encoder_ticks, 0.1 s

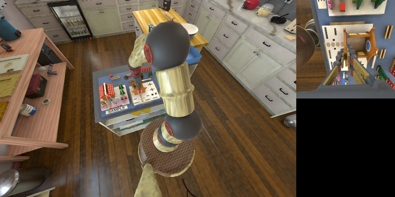R joints 12 0 32 106 -3 43 101, 479 -106 128, -2 -4 -100, 94 -34 0, 6. Torso joints 221. Base. Camera 29 149 836, 39 -31 -87, -62 -79 0
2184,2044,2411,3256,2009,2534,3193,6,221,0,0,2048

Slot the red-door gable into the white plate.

2184,2046,2413,3255,2009,2530,3193,0,221,0,0,2048
